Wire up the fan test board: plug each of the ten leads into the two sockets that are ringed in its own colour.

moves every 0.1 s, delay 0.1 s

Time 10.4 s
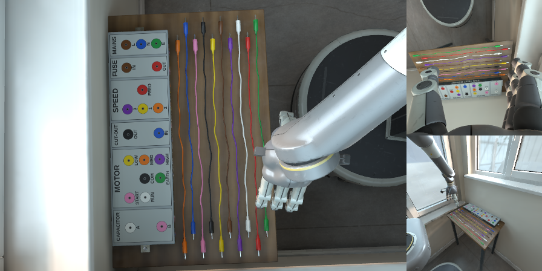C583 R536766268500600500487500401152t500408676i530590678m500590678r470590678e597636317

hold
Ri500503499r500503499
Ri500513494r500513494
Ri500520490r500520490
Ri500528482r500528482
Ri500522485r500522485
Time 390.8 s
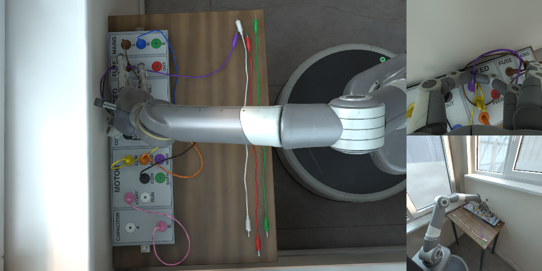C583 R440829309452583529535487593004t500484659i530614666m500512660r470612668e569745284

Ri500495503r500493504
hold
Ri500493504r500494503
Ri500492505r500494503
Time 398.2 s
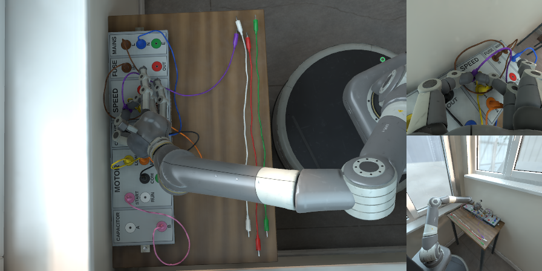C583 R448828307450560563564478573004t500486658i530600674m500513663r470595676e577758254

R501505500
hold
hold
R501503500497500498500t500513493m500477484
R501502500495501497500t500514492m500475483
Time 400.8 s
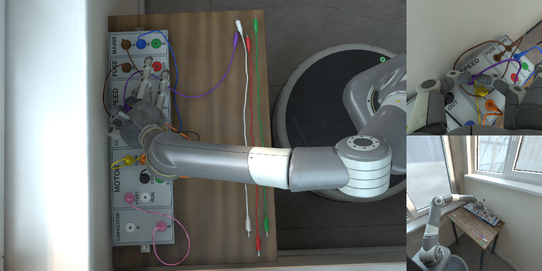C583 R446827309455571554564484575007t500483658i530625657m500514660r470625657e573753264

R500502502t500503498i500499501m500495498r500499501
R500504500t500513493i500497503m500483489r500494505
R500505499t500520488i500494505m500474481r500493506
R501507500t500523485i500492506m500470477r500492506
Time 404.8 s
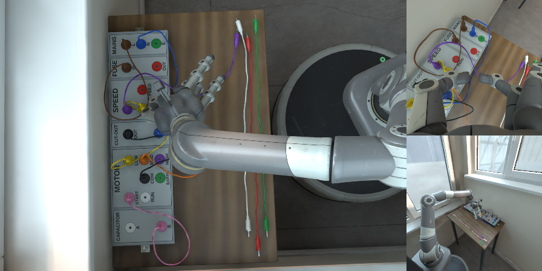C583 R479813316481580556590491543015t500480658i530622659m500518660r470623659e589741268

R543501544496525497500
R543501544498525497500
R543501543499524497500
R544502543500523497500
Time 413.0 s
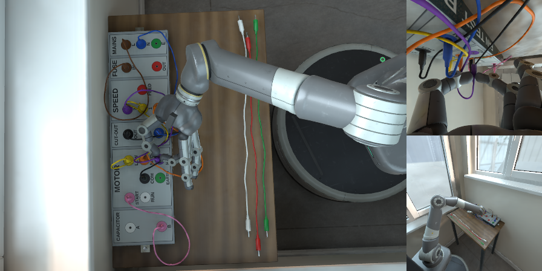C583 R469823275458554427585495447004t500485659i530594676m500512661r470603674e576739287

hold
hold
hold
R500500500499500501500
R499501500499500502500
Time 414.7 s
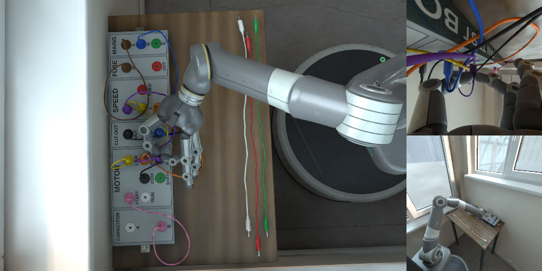C583 R468828275455550426585497447004t500485659i530594676m500512661r470602674e573741287

Rm500470478
hold
hold
R500502500
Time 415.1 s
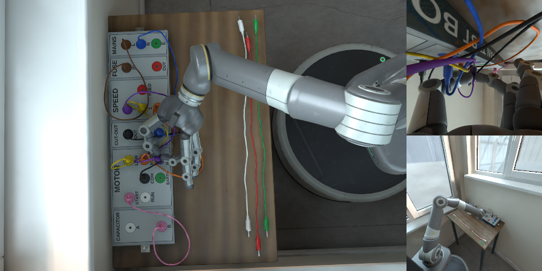C583 R468828275455551426585497447003t500485659i530594676m500512661r470602674e573741287

R500503500
R501504499
R501504499
hold
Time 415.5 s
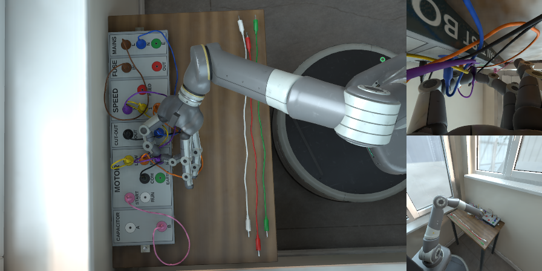C583 R468829275455550426585498447003t500485659i530594676m500512661r470602674e573741287

R500503499
hold
Rt500520486m500470478
R500500500500500500500
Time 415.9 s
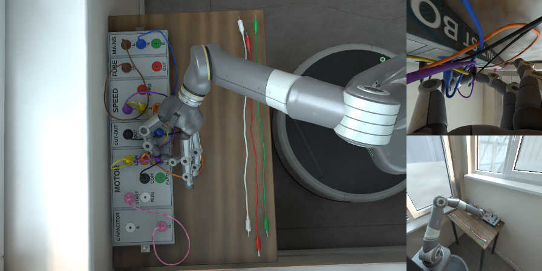C583 R468829275455550426585498447003t500485659i530594676m500512661r470602674e573742287

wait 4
Rt500517488i500506497m500475482r500510494
Rt500507494i500519490m500489492r500518487
Rt500498498i500520489m500502498r500515489
Rt500496499i500520487m500505499r500518486
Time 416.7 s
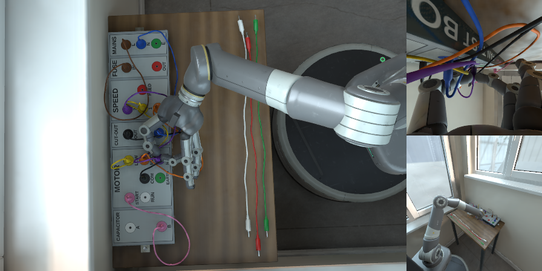C583 R468829275455550426585498447003t500485659i530601673m500512661r470608670e573742287

Rt500496499i500514489m500506500
Ri500511491
Rt500499500m500502500r500505496
Rr500503497
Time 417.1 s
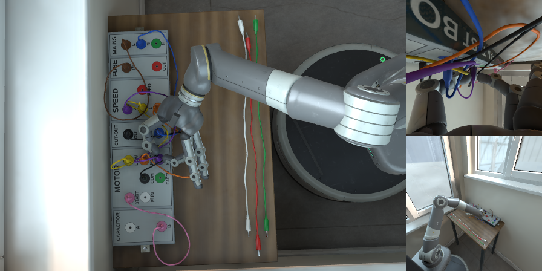C583 R468829275455550426585498447013t500481658i530623658m500517660r470623659e573742287

R500499498502500496500m500499500r500501498
R499498497505501491500r500501499
R499496497507502489500
R499495497507502488500
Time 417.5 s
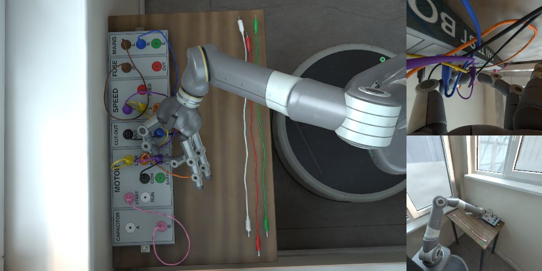C583 R468829275458556428584494446012t500481658i530625657m500517660r470624657e574741285

R498495497507502489500
R498496497507502489500
R499497498505501493500
hold
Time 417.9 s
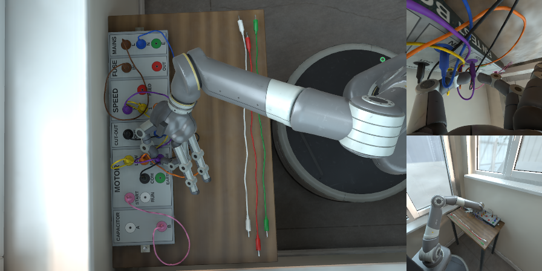C583 R468827273468570437580485442012t500481658i530625657m500516660r470625657e575742281

R500500500
hold
Rt500503500m500497500
R500500499t500505500m500495500
R499500498m500495500
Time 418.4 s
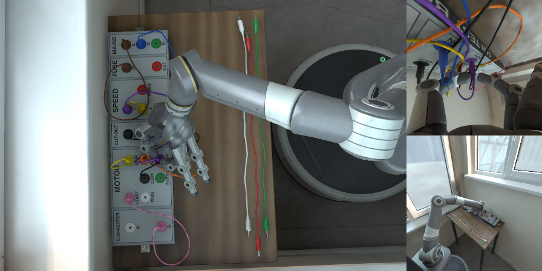C583 R468827273468571437580485442011t500481658i530625657m500516660r470625657e575742281

Rt500499500m500495500
R500501498t500502499i500499501m500496498r500499501
R501503499t500511493i500496503m500483489r500495504
R500505500t500520488i500493506m500473480r500493506
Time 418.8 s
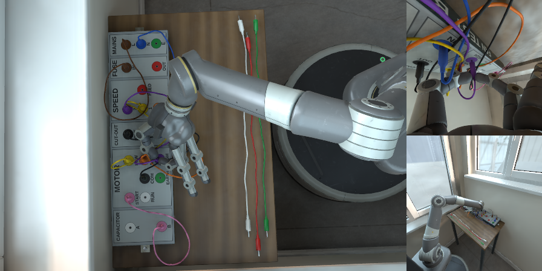C583 R468827273468571437580485442005t500483658i530625657m500512660r470625657e575743281

R500507500500500499500t500523485i500492506m500468475r500493506
R500509499i500492506r500492506
R501511500i500492506m500467474r500492506
R501513500i500492505r500492506
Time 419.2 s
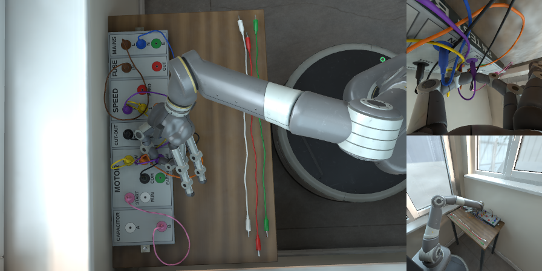C583 R467828273468571437580485442005t500484658i530616664m500512660r470617663e574743280

R501514499i500492505r500492505
R501513498t500523485i500492505r500492505
R501514499i500492505r500492505
Ri500492505r500492504
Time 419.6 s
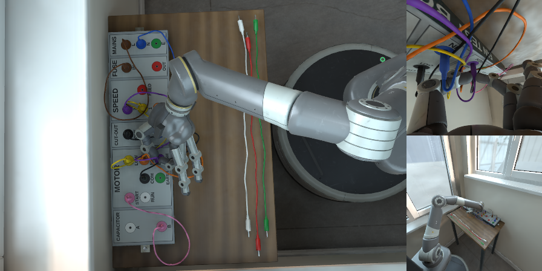C583 R467829274468571437580485442005t500484658i530607670m500512660r470607670e573743280

Ri500491504
hold
R501513498i500495502r500495502
R501508498
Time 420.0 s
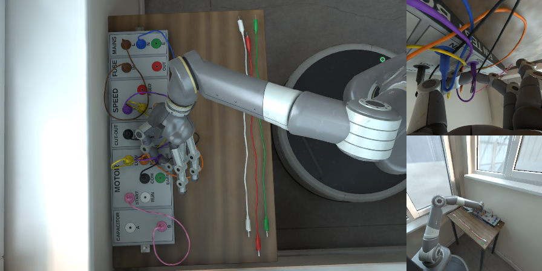C583 R467829274468571437580486442005t500484658i530597675m500512660r470599674e573743280

R502501498
R502500498t500518488i500505498m500472480r500504498
R502500498t500508494i500516492m500488491r500518490
Rt500498499i500522487m500503499r500522487
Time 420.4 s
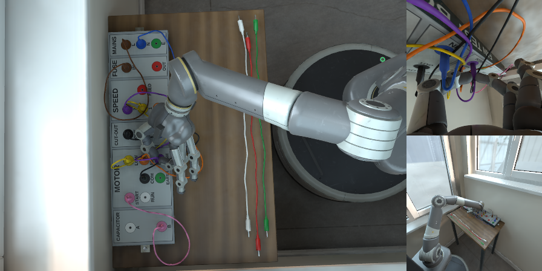C583 R467829274468572438580485442004t500484658i530598675m500512660r470597675e574743280

Rt500496500i500520487m500506500r500520487
R501500499t500497500i500514489m500508501r500515489
Ri500510492
Rt500498500m500502501
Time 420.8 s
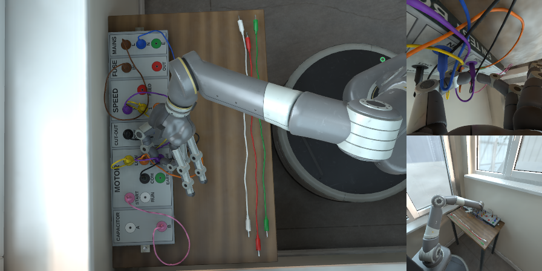C583 R468829273469571437580485442013t500480658i530620661m500517660r470622660e574743280

R500499501
R503493505t500499500m500499500
R508485512
R512479516t500501500
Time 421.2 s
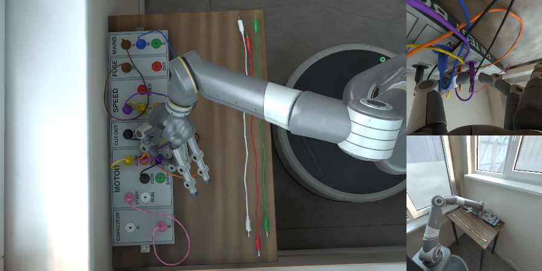C583 R468828274469571437580484442015t500479658i530625657m500518661r470624658e575742281

R513476517
R516475511501498500500
R521474503502495500500
R529481484503490500500
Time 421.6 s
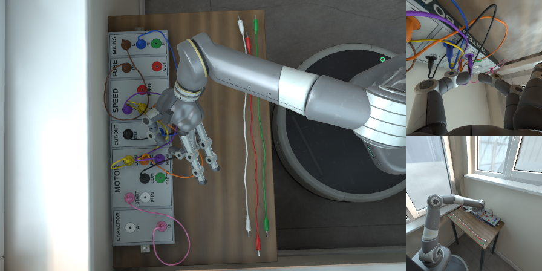C583 R474817280469571437581485443014t500480658i530625657m500518660r470624657e582736286

R537491467504487500500
R541497458504484501500
R542499456504481501500
R541499457504480500500
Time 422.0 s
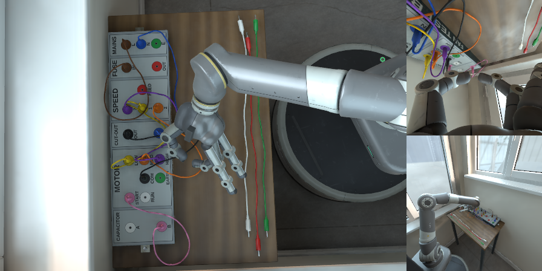C583 R490812269479574436590489458014t500480658i530625657m500518660r470624657e595730290

R541499456504479500500
R541499457503480501500
R540500459502481501500
R537511462501482500500
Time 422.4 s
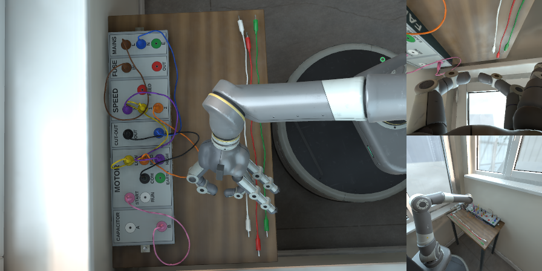C583 R508812250497578437599493486014t500480658i530625657m500518660r470624657e604727294

R533526465501484499500
R523536474500489500500
R514540486500494500500e491507477
R506534495500497500500
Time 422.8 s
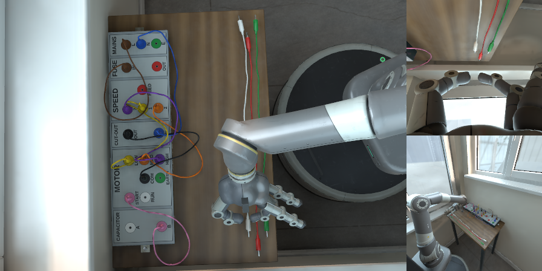C583 R524824234511579439599494510014t500480658i530625657m500518660r470624657e604728288

R502523498
R501511500
hold
hold
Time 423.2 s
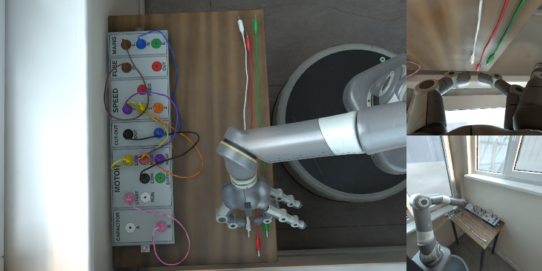C583 R525832233512579440599493512014t500480658i530625657m500518660r470624657e602729284

R499500501
hold
R500506500
R500513500
